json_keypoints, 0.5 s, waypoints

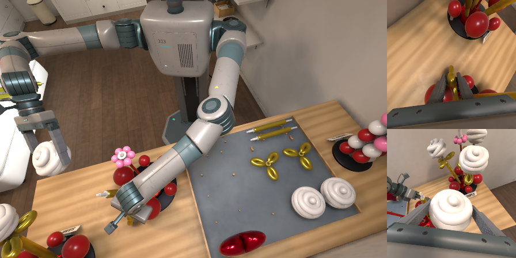R 687 -324 330, 64 24 -73, 2 -96 -29, 118. L 801 -81 115, 15 -31 -94, -28 -92 26, 34. Base. Camera 832 218 882, -51 -13 -85, -16 99 -6
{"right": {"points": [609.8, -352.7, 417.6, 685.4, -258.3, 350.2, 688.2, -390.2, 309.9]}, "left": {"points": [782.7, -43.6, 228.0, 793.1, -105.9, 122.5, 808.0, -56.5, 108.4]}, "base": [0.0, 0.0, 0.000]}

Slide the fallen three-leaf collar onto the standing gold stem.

{"right": {"points": [609.7, -352.4, 417.8, 685.3, -261.0, 349.5, 688.1, -387.0, 311.0]}, "left": {"points": [783.7, -45.8, 225.0, 796.5, -98.8, 116.6, 806.3, -66.0, 107.5]}}
